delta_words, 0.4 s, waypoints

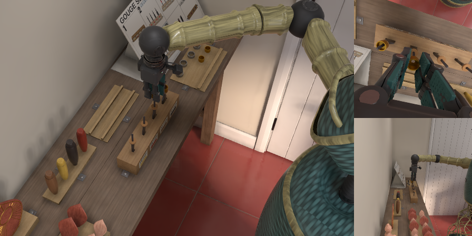R -30 1308 1035, 0 100 1, -44 1 -90, 19. Base. Camera 1497, 3 81 58, 100 -3 0

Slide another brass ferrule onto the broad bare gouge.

R left 1 down 6 near 1 tipaway 0 close 19 B500500500
